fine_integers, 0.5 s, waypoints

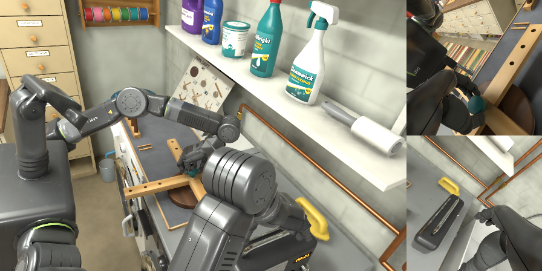R 438 -401 333, 0 0 -100, 100 0 0, 96, tips 15 -12 123, 21 106 124, 4 106 125, -13 107 122, -28 104 102. L 501 31 112, 0 0 -100, 88 -47 0, 30, tips 15 -23 124, 24 -68 125, 6 -69 126, -10 -43 56, -22 -42 51. Base. Camera 167 -611 762, 41 72 -57, 89 -44 8
43831,-40098,33293,-22200,-22195,16,9600,1496,-1202,12307,2111,10563,12425,395,10632,12533,-1254,10666,12163,-2815,10435,10223,50062,3094,11238,-26878,-16218,-68,2986,1454,-2350,12402,2415,-6795,12540,636,-6877,12569,-978,-4296,5604,-2177,-4179,5086,0,0,0

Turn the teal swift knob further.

43880,-40108,33231,-22223,-22222,69,9600,1494,-1201,12307,2113,10562,12425,394,10631,12533,-1255,10666,12164,-2815,10434,10224,50062,3094,11238,-21053,-23274,-72,3871,1493,-1800,12410,2432,-7401,12539,638,-7485,12592,-983,-4258,5700,-2141,-4179,5080,3,-39,-4
